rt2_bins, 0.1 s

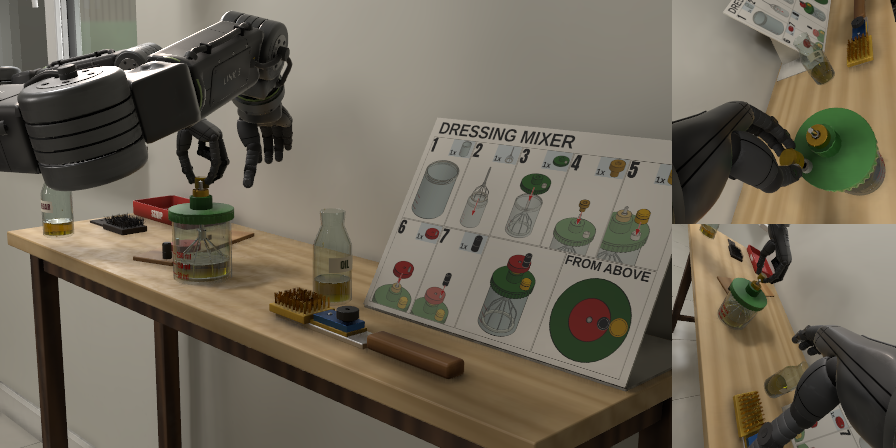R 446 -318 209, 7 7 -100, 70 71 10, 81, tips 13 -25 94, 17 104 95, 3 104 96, -11 105 93, -24 99 76. L 556 -25 158, 0 -1 -100, -64 77 0, 16, tips 13 -25 104, 19 -53 105, 5 -54 105, -9 -36 47, -18 -35 43. Base. Camera -256 -1255 394, 65 73 -21, 74 -67 1

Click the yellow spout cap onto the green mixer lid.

0 128 128 128 128 128 128 0 128 128 128 128 128 128 128 128 128 128 128 128 128 128 128 128 128 128 128 128 128 254 128 128 128 128 128 128 128 128 128 128 128 128 128 128 128 128 128 128
